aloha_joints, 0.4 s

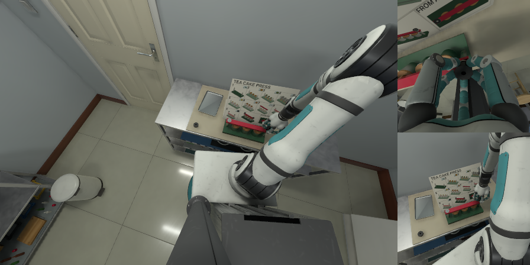R joints 36 30 125 0 25 140, 397 -247 146, 0 0 -100, -100 -6 0, 32, tips 0 -25 146, 22 -8 146, 13 19 146, -14 20 147, -23 -7 146. Torso joints 797. Base. Camera 0 189 920, 40 2 -91, 6 -100 0
[0.633, 0.532, 2.176, 0.000, 0.435, 2.451, 0.21, 0.000, -0.025, 0.146, 0.022, -0.008, 0.146, 0.013, 0.019, 0.146, -0.014, 0.020, 0.147, -0.023, -0.007, 0.146, 0.797, 0.000, 0.000, 0.000]

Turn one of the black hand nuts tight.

[0.635, 0.530, 2.178, 0.013, 0.430, 2.907, 0.13, 0.000, -0.026, 0.146, 0.022, -0.009, 0.147, 0.014, 0.020, 0.146, -0.015, 0.020, 0.147, -0.024, -0.007, 0.146, 0.797, 0.000, 0.000, 0.000]
